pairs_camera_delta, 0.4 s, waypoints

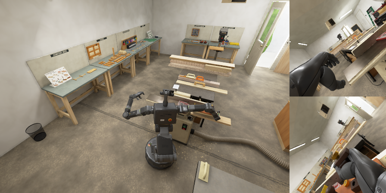R 936 138 1964, -72 -51 47, 69 -48 54, 0, tips 13 47 119, 21 48 124, 3 46 122, -13 47 122, -28 56 109. L -39 -6 2156, 44 36 82, -54 84 -8, 58, tips 15 -10 124, 21 -83 125, 4 -83 125, -13 -83 121, -27 -86 109. Base. Camera 2289, -1 -80 -59

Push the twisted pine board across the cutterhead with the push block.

R: position x=-1 y=-3 z=-2 rotation rx=-0.3 ry=-0.3 rz=+0.4 thumb thumb_x=+11 thumb_y=+40 thumb_z=-30 index index_x=-3 index_y=-26 index_z=-16 middle middle_x=+2 middle_y=-9 middle_z=-6 ring ring_x=+0 ring_y=+1 ring_z=+0 little little_x=+1 little_y=+0 little_z=+0 | L: position x=-1 y=+0 z=+0 rotation rx=-0.1 ry=+0.1 rz=-0.1 grip=-1 thumb thumb_x=+0 thumb_y=+0 thumb_z=+0 index index_x=+0 index_y=+0 index_z=+0 ring ring_x=+0 ring_y=-1 ring_z=+0 little little_x=+0 little_y=+1 little_z=-1 | base forward=+0 left=+0 turn_left=+0.0
